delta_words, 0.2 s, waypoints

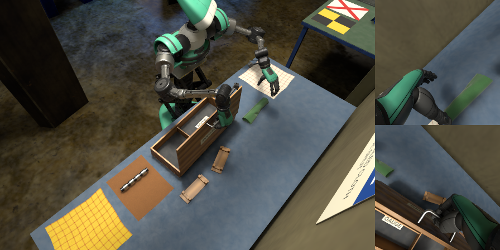R 175 983 707, -37 87 32, 66 49 -57, 0, tips 14 44 123, 22 50 125, 4 48 124, -12 45 121, -29 53 110. L 500 1077 1016, 5 100 -8, -58 9 81, 96, tips 15 12 123, 21 -106 124, 5 -107 125, -12 -107 122, -28 -103 103. Base. Camera 2069, 2 82 57, 100 -2 0

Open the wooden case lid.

R right 3 up 1 near 1 tipaway 0t502517493i498489495m500496498r500500500l502495498 L right 0t500500501i500500500m500500500r500499500l499498499 B500500500
